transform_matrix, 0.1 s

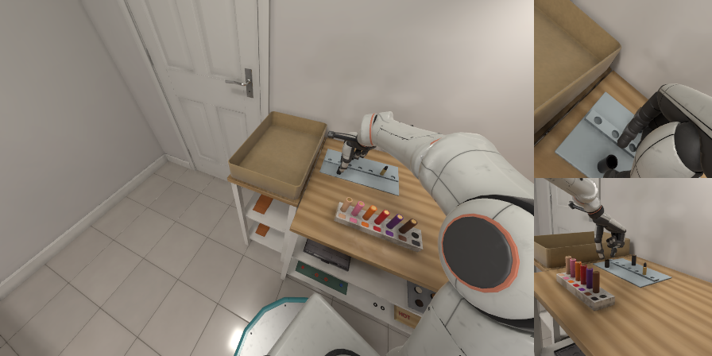R 622 391 67, -1 0 -100, 89 45 0, 20, tips 22 37 177, 22 96 178, 9 61 105, -14 57 94, -31 56 84. Base. Camera -4 214 611, 46 47 -75, 72 -70 0
matrix: -0.446 0.895 -0.005 0.622 0.895 0.446 0.000 0.391 0.002 -0.005 -1.000 0.067; gripper: 0.020; thumb: 0.022 0.037 0.177; index: 0.022 0.096 0.178; middle: 0.009 0.061 0.105; ring: -0.014 0.057 0.094; little: -0.031 0.056 0.084
base: 0.000 0.000 0.000

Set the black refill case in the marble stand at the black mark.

matrix: -0.446 0.895 -0.004 0.622 0.895 0.446 0.002 0.390 0.004 -0.003 -1.000 0.051; gripper: 0.013; thumb: 0.022 0.043 0.177; index: 0.022 0.090 0.178; middle: 0.008 0.062 0.105; little: -0.030 0.056 0.084
